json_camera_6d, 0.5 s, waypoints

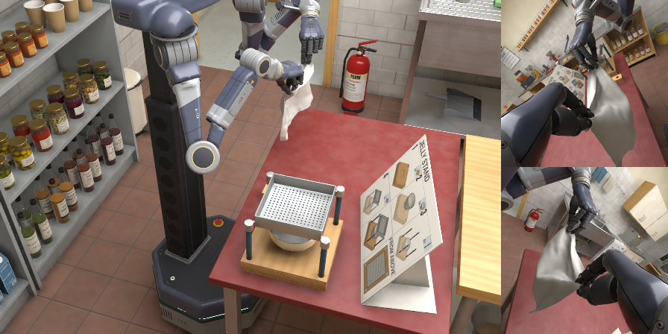R 123 -246 1733, 21 60 77, 68 -66 33, 0, tips 14 39 125, 24 49 125, 6 51 126, -10 43 56, -22 42 51. L 188 -363 1871, 0 92 39, -1 -39 92, 0, tips 13 -40 125, 24 -47 125, 5 -50 126, -10 -43 56, -22 -42 51. Base. Camera 1205, 0 -77 -64
{"right": {"position": [0.123, -0.246, 1.733], "rotation": [-0.707, -0.452, 0.545, 0.676, -0.658, 0.332], "gripper": 0.000, "thumb": [0.014, 0.039, 0.125], "index": [0.024, 0.049, 0.125], "middle": [0.006, 0.051, 0.126], "ring": [-0.010, 0.043, 0.056], "little": [-0.022, 0.042, 0.051]}, "left": {"position": [0.188, -0.363, 1.871], "rotation": [-1.000, 0.005, -0.005, -0.006, -0.389, 0.921], "gripper": 0.000, "thumb": [0.013, -0.040, 0.125], "index": [0.024, -0.047, 0.125], "middle": [0.005, -0.050, 0.126], "ring": [-0.010, -0.043, 0.056], "little": [-0.022, -0.042, 0.051]}, "base": [0.000, 0.000, 0.000]}

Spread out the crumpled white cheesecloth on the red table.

{"right": {"position": [0.132, -0.226, 1.744], "rotation": [-0.724, -0.435, 0.535, 0.661, -0.658, 0.360], "gripper": 0.000, "thumb": [0.016, 0.053, 0.120], "index": [0.022, 0.043, 0.123], "middle": [0.006, 0.045, 0.123], "ring": [-0.010, 0.043, 0.056], "little": [-0.021, 0.041, 0.051]}, "left": {"position": [0.196, -0.344, 1.885], "rotation": [-0.997, -0.046, 0.060, 0.073, -0.408, 0.910], "gripper": 0.000, "thumb": [0.016, -0.055, 0.120], "index": [0.022, -0.043, 0.123], "middle": [0.005, -0.045, 0.123], "ring": [-0.010, -0.043, 0.056], "little": [-0.021, -0.042, 0.051]}, "base": [0.000, 0.000, 0.000]}
